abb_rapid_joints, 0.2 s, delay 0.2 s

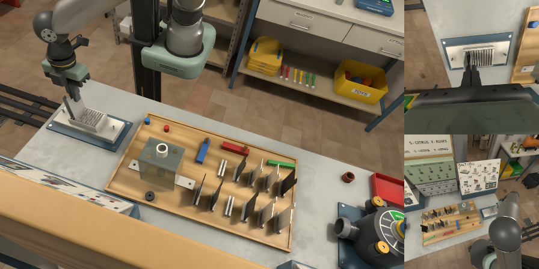R joints 70 41 -62 108 48 57 118, -160 -452 131, 3 -7 -100, 100 -2 3, 1. Torso joints 576. Base. Camera 296 -895 757, -7 59 -81, 95 28 13
MoveAbsJ [69.7,41.0,-61.8,108.4,48.0,57.4,117.5], vmax, fine, tool0;
g_MoveTo 0.9;
Set_torso [575.7];
Set_base [0.0,0.0,0.0];

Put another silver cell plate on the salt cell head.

MoveAbsJ [70.0,41.3,-61.3,108.7,48.5,56.9,117.0], vmax, fine, tool0;
g_MoveTo 0.0;
Set_base [-0.3,0.0,0.0];
